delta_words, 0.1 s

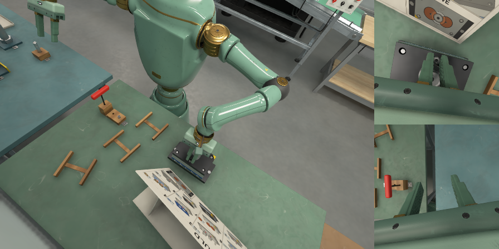R -462 487 671, -18 88 -43, -92 0 39, 51. L 114 683 292, -16 95 -28, -86 0 51, 12. Base. Camera 798, 12 83 55, 99 -14 0

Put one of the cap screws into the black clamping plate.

R right 0 L down 5 away 1 close 12 B500500500
